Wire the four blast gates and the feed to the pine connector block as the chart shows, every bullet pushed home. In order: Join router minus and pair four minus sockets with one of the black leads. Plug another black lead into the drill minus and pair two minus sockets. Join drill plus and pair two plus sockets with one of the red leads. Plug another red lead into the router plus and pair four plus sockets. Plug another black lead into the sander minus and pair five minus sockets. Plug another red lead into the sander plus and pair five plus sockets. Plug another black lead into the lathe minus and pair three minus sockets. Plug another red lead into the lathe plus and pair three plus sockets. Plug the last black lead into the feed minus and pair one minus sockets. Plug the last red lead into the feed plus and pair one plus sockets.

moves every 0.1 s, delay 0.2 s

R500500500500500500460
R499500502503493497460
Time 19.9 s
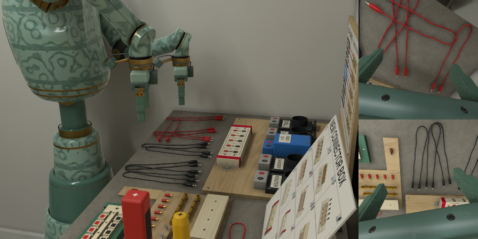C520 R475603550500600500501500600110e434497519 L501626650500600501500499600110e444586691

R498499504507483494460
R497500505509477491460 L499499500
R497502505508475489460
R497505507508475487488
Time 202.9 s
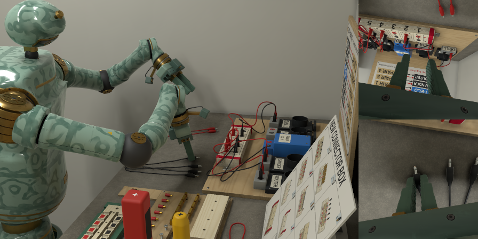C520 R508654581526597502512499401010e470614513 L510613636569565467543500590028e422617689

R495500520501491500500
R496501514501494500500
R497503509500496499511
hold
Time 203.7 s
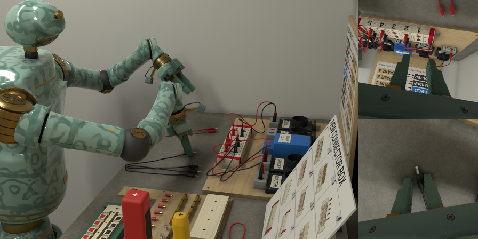C520 R506655590525597506526499403020e469615520 L510613636569564467543500590028e422617689

R501473487500511500500
R501477470499517500500
R502490455499520501500
R503499447500521501500
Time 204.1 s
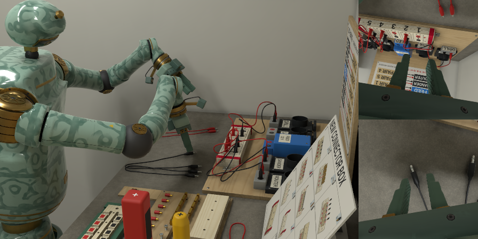C520 R506647584526597502511500401028e471610516 L510613636569564467543500590028e422617689

R503504446500520500500e503500456
R502504449499518500500e500501459
R501503457499516500500
R501502474499510500500
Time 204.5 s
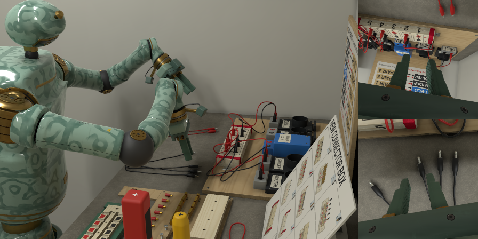C520 R506647563526597496483500401028e472609497 L510613636569564467543500590028e422617689

R500501490
hold
hold
hold
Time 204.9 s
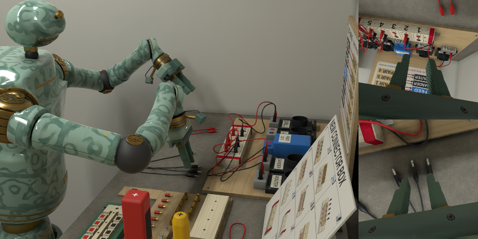C520 R506648556525597493474499403028e472609492 L510613636569564467543500590028e422617689

hold
hold
R503503500500500500490
R506506500500499500500
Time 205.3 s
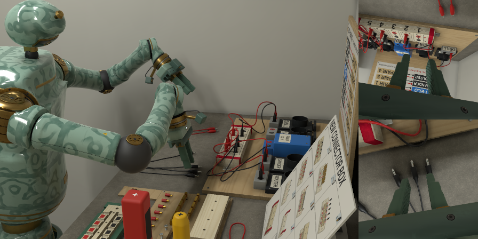C520 R506648556525597493474499403028e472609492 L510613636569564467543500590028e422617689

R506508500
R505508500500498500500
R503508500
R501509500
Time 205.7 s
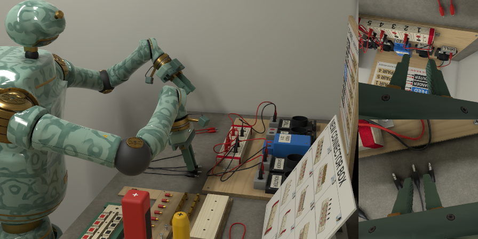C520 R509651556525597493476499403018e471611493 L510613636569564467543500590028e422617689

R500507500
R500506499
hold
hold
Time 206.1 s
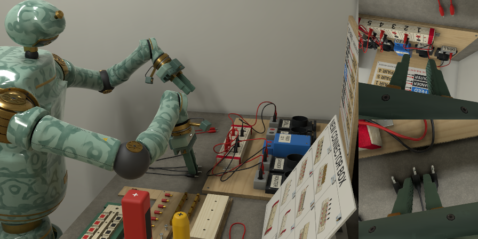C520 R509655556525597493477499403018e470614493 L510613636569564467543500590028e422617689

R499500500500500500482
hold
hold
hold
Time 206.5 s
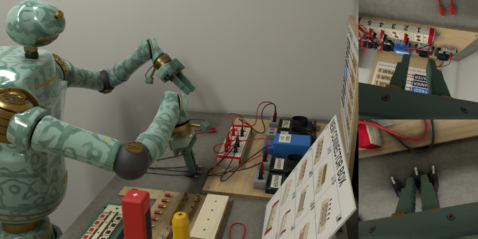C520 R509655556525597493477499403010e470614493 L510613636569564467543500590028e422617689

hold
hold
hold
R500491502500499500500
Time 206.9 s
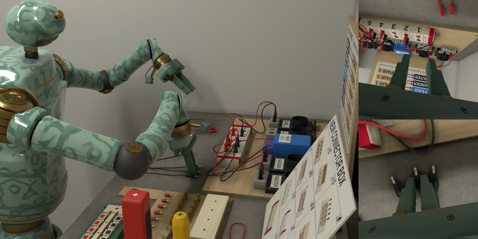C520 R509655556525597493477499403010e470614493 L510613636569564467543500590028e422617689

R500483506500497500500
R500482512500495500500
R499489516500493500500
R499494520500491500500
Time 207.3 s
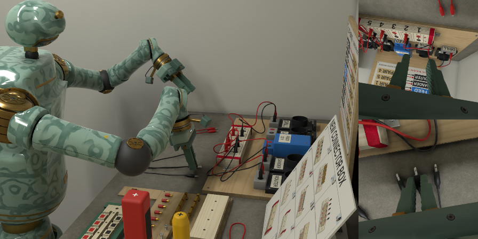C520 R509650558525597494481499402010e472610495 L510613636569564467543500590028e422617689

R500498523500490499500
R500499525501490499500
R500500525501489500500
R500502522500490500500
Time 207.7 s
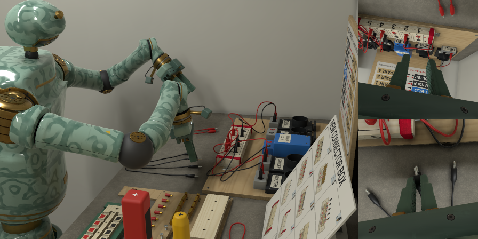C520 R510648568526597498494499400010e472611503 L510613636569565467543500590028e422617689

R499506518500492499500
R499513512501494499500
R499518508501496500511
R500513504e495512504
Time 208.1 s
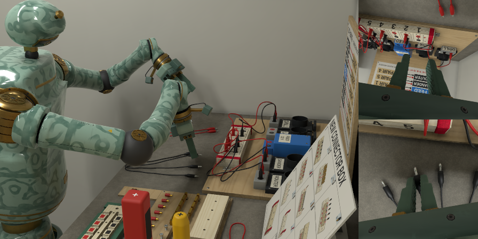C520 R510651576526597501507499400010e471613509 L510613636569564467543500590028e422617689

hold
hold
hold
hold
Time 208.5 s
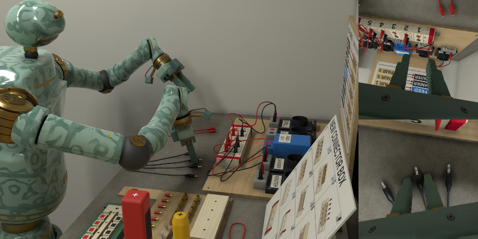C520 R510655577526597502509500400020e470616510 L510613636569564467543500590028e422617689

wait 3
R499499500500500500508 L500500500502501499500
R498493500 L498502498511507495500
R497485499500500500495 L496505496522513492500
R497480499 L495506496527516491500
R496480499 L496506496528516491500
